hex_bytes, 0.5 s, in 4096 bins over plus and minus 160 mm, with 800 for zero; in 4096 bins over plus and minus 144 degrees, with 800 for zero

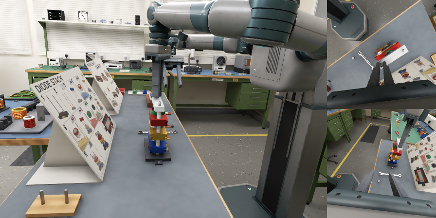R 51 169 965, 10 66 -74, -99 0 -14, 56. L -16 165 740, 0 100 0, -33 -1 -95, 12. Camera 365, 1 29 96, 100 -5 0

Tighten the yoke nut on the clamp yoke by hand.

7FF8007FF8008008009017FB7FA7F78007FE60DC9E
